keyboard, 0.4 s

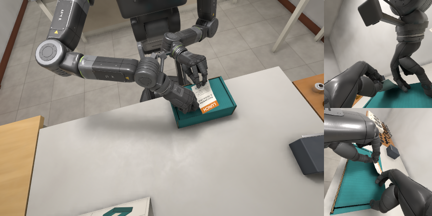R 13 572 318, 0 100 -1, 97 0 -26, 47, tips 15 16 125, 24 77 125, 6 77 125, -10 40 66, -22 39 59. L 78 518 378, 36 62 -70, -46 77 45, 0, tips 15 -41 124, 25 -48 124, 4 -52 125, -10 -43 56, -22 -42 51. Base. Camera 1467, -11 87 48, 99 12 0

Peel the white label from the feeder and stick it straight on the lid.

R> x15 L> index 1 2 -1
